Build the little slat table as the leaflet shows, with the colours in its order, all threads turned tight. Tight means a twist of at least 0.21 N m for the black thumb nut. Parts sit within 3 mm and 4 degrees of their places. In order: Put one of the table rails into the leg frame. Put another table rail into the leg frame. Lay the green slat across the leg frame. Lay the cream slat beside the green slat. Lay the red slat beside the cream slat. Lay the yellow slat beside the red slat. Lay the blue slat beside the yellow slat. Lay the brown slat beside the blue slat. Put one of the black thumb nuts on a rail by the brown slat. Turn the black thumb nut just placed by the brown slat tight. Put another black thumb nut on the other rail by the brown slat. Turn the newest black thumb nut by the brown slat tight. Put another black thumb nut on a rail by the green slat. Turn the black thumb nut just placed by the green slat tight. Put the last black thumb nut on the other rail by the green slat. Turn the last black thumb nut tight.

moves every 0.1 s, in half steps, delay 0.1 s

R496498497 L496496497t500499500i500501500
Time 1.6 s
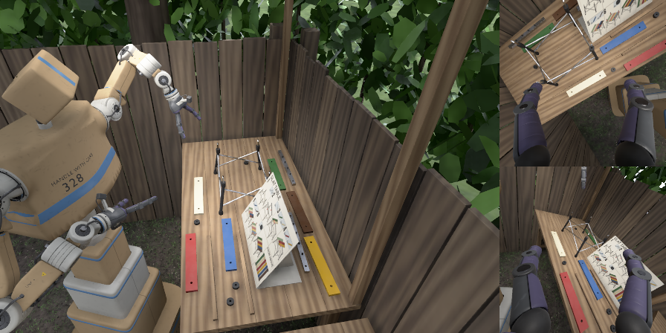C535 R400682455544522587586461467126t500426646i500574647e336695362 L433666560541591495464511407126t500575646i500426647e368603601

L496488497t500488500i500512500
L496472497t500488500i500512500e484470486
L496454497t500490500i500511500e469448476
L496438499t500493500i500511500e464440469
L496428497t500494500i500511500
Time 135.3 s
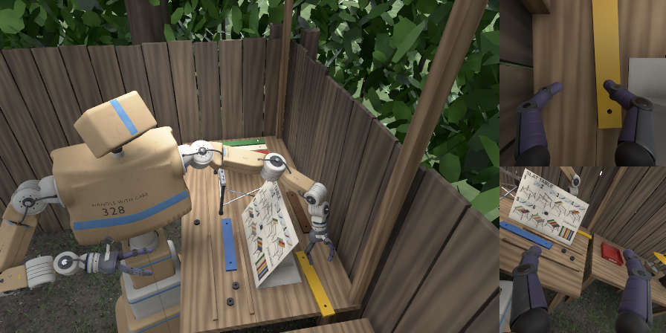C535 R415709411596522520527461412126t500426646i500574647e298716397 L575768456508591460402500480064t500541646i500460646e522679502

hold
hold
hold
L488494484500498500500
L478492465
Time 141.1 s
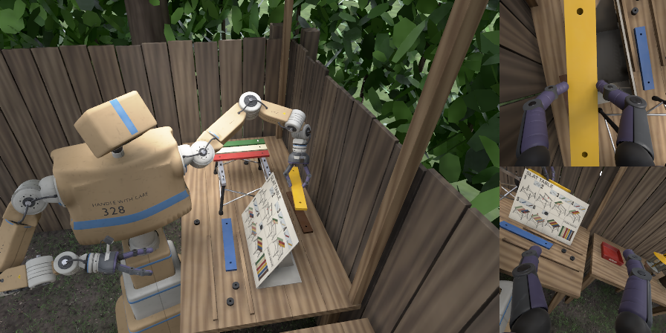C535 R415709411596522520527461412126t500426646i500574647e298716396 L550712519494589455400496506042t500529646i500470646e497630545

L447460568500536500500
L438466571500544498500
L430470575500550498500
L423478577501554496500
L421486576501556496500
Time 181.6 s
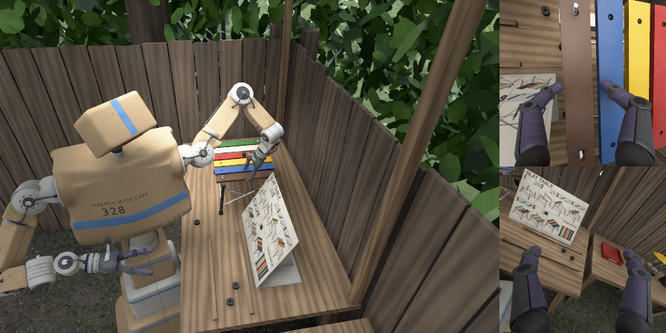C535 R415709411596522520527461412126t500426646i500574647e298716396 L496724549457589516485476596060t500537646i500461647e488623547

L494498513i500504500
L494498515i500506500
L494498515i500509500
L494498515i500512500
L494500515i500515500
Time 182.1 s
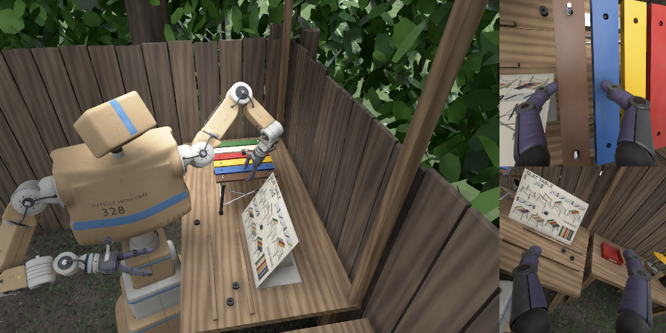C535 R415709411596522520527461412126t500426646i500574647e298716396 L496724551457589515485477596066t500537646i500454647e488623548

Li500518499
Li500521499
Li500523498
L495500505i500525498
L496500501i500527497
L498498502i500528497
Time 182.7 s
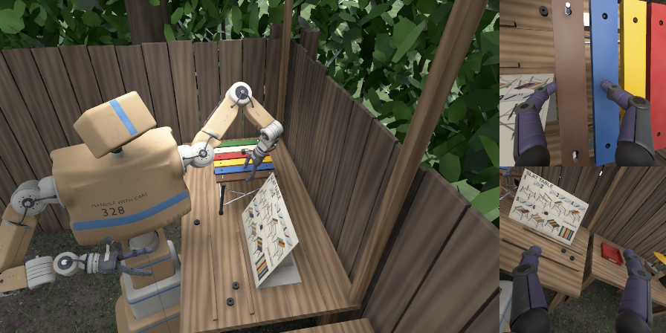C535 R415709411596522520527461412126t500426646i500574647e298716396 L496724551457589514485477596065t500537646i500455647e487623548

L497498504i500528496
Li500528496
L495498509i500528495
Li500528495
Li500527495
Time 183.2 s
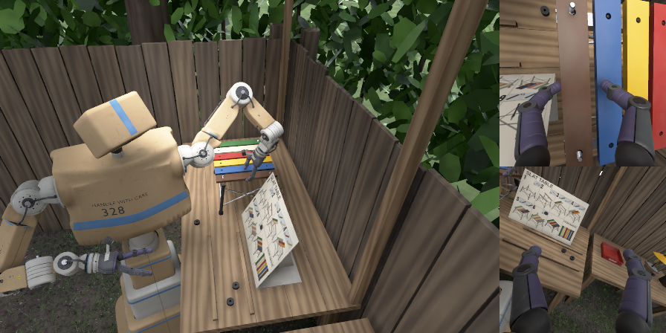C535 R415709411596522520527461412126t500426646i500574647e298716396 L496725550457589515485477596057t500537646i500463647e488623548

hold
hold
Li500518495
Li500516495
Li500513496
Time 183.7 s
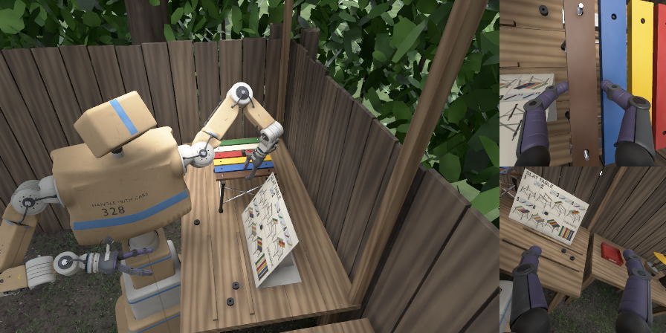C535 R415709411596522520527461412126t500426646i500574647e298716396 L496725551457589515485476596048t500537646i500472646e488623548

Li500511496
Li500509497
Li500508498
Li500506498
Li500504499
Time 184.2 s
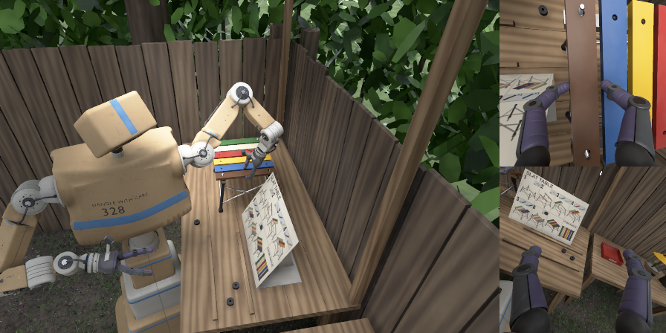C535 R415709411596522520527461412126t500426646i500574647e298716396 L496725551457589516485476596048t500537646i500472645e488623548

Li500502499
Li500501500
Li500499500
L498496500t500502500i500497501
L499498496i500495501
L499496492i500493501
L499486492500500500500i500494501
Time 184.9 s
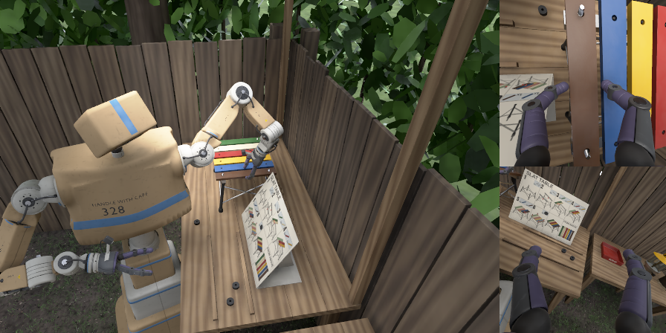C535 R415709411596522520527461412126t500426646i500574647e298716396 L496725551457589516485476596054t500538646i500468646e488623547

L499474496i500495500
L498468498
L496470499
hold
L498492502
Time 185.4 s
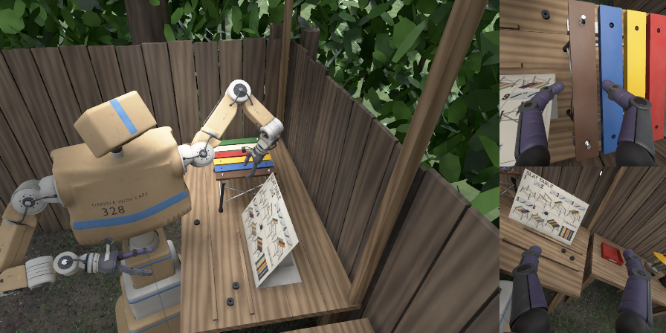C535 R415709411596522520527461412126t500426646i500574647e298716396 L496719550457589516485476596060t500538646i500462646e486620546

hold
hold
hold
L497486490t500495500i500505500e501488490
L499476474e501476478
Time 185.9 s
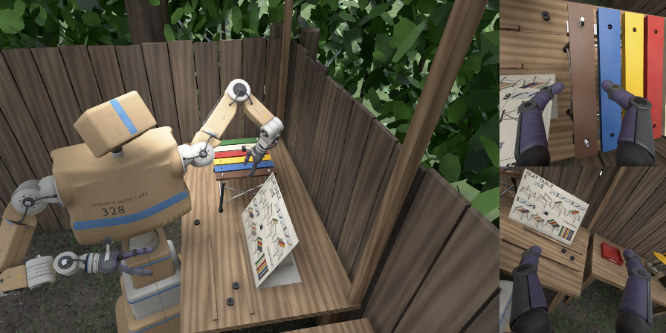C535 R415709411596522520527461412126t500426646i500574647e298716396 L496718549457589516485476596058t500537646i500463646e486619545

L501486448500498498500t500495500i500505500e509486481
L502506424498496498500t500499500i500501500
L504524408496496497500t500493498i500510498
L505536402496494497500t500498500i500503500
L503542402496490499500t500493499i500509499
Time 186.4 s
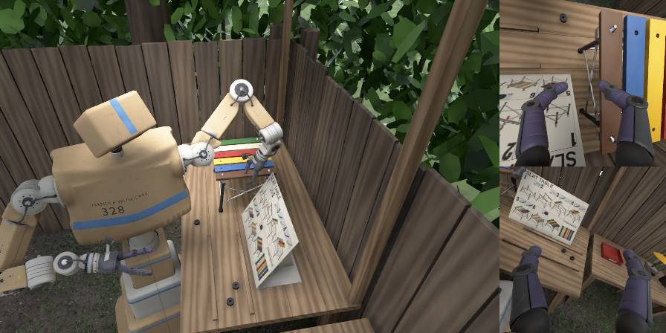C535 R415709411596522520527461412126t500426646i500574647e298715396 L498721530458590514482477596041t500530645i500472646e492621542

L499546401496488499500t500502501i500498501
L496548405496488497500
L494548406496488497500
L492548406496488497500t500501500
L490548404497488496500
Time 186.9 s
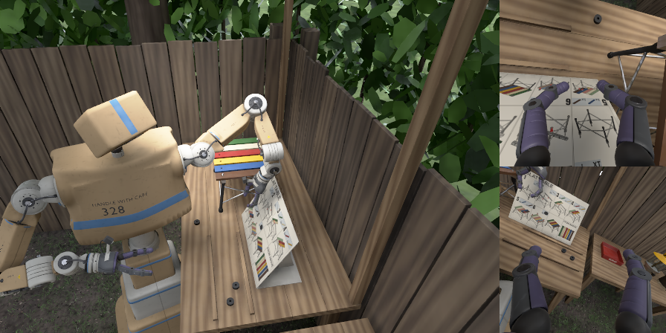C535 R415709411596522520527461412126t500426646i500574647e298715396 L497734504458590508472479594044t500531646i500470647e507636537

L490546406497490494500
L486546405497492492500
L482546405497494490500
L481544403498496486500
L481538403496498483500
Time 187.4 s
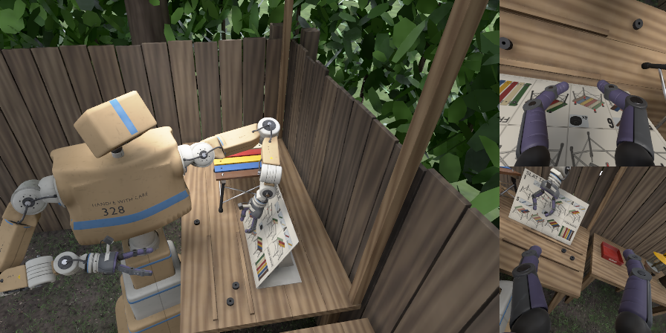C535 R415709411596522520527461412126t500426646i500574647e298715396 L494747479464593504465482592045t500531646i500470647e519659524

L479534400497500479500e523600414
L476528404497504479500e518576397
L477524402497508477500e514546381
L477522402497508475500e507520370
L479520398497510473500e498506361
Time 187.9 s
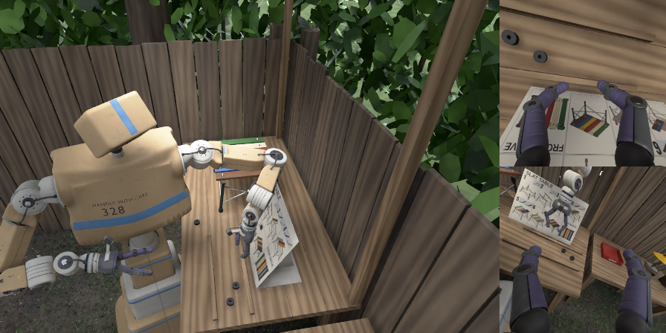C535 R415709411596522520527461412126t500426646i500574647e298716396 L488755453482598503466491594045t500531646i500470647e523676497

L480522405495508473500e487498369
L481530415495508477500e476498380
L484538437496506483500e474498408
L489544458497502490500e478500437
L495536479499500494500e486504466
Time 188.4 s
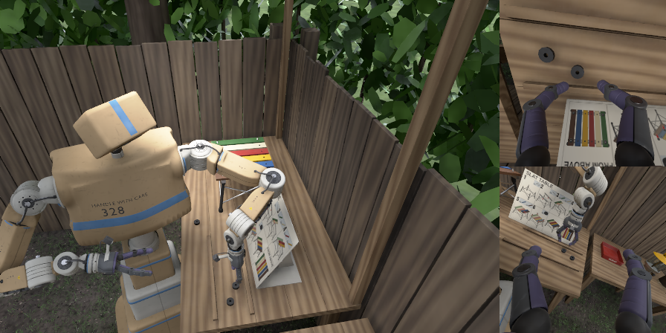C535 R415709411596522520527461412126t500426646i500574647e298716396 L485765434499600501470499596045t500531646i500470647e518676470

L499526494498500498500e492506485
L498512502
hold
hold
hold
L500512500
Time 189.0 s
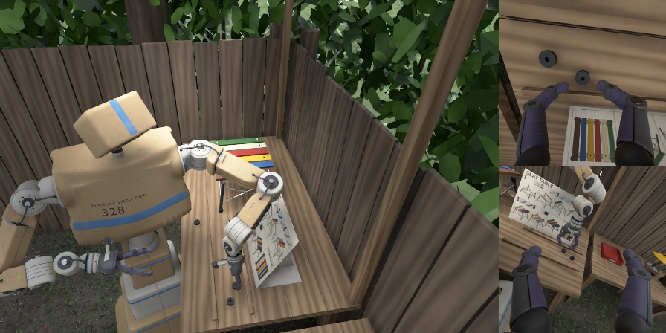C535 R415709411596522520527461412126t500426646i500574647e298716396 L485768433500600500470500596045t500531646i500470647e517677468

L500526502
L498534502
L498532502
L500524502
L500516502498502500500
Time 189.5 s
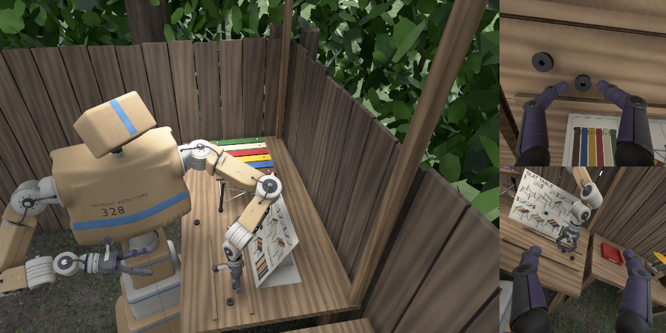C535 R415709411596522520527461412126t500426646i500574647e298716396 L485776432500600501470499596045t500531646i500470647e515681468

hold
L498500502
hold
hold
Lt500495500i500505500
hold
